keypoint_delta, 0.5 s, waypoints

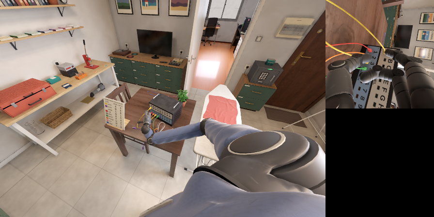R -145 834 789, -4 34 94, 0 -94 34, 9, tips 0 -33 170, 15 23 178, -15 -25 119. Base. Camera 1732, 0 69 72, 100 0 0

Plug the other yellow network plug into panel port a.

R478506527489503497528531490t500500500i500501500m500500500 B500500500
